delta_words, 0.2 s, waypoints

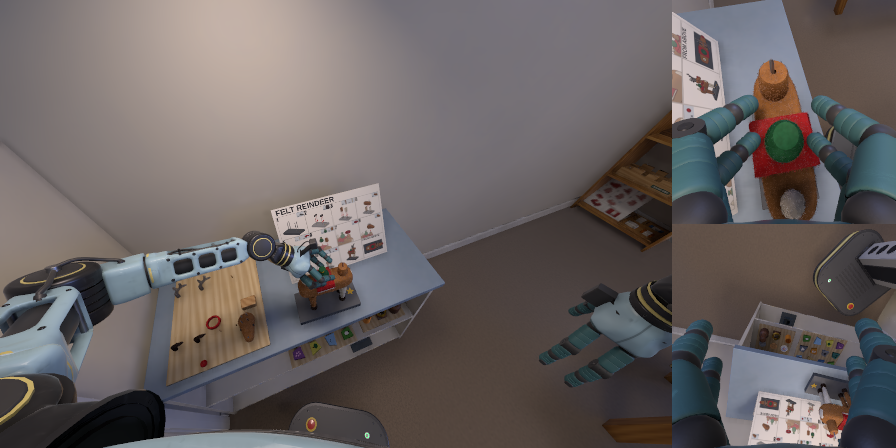R 412 421 113, -1 100 0, -80 -1 -60, 112, tips 19 -66 131, 19 66 131, -19 66 131, -19 -66 131. L -32 584 349, 71 70 10, 14 -1 -99, 42, tips 19 30 131, 19 -29 131, -19 -29 131, -19 29 131. Base. Camera 798, 0 73 68, 100 0 0

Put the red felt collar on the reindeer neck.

R right 0t500500500i500500500m500500500r500500500 L up 2 open 2t500500500i500499500m500499500r500501500 B500500500
